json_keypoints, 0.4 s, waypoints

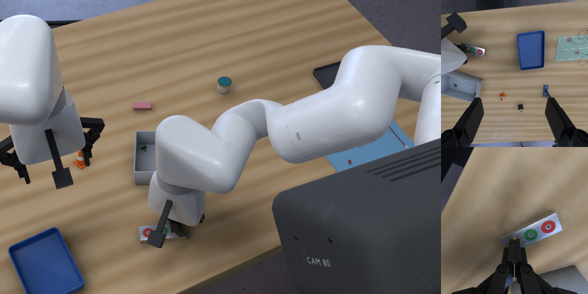R 370 -4 42, 0 0 -100, 71 70 0, 1. L 423 187 256, 0 0 -100, 0 100 0, 89. Camera -180 216 1036, 54 -29 -79, -40 -91 7
{"right": {"points": [369.4, -4.1, 162.4, 362.5, -11.7, 42.4, 377.3, 3.0, 42.5]}, "left": {"points": [423.1, 187.3, 375.6, 423.1, 241.8, 255.6, 423.1, 132.8, 255.6]}}

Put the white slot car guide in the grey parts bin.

{"right": {"points": [377.1, -6.4, 197.5, 370.4, -13.8, 77.5, 384.6, 0.3, 77.5]}, "left": {"points": [423.2, 187.4, 375.6, 423.2, 241.9, 255.6, 423.2, 132.9, 255.6]}}
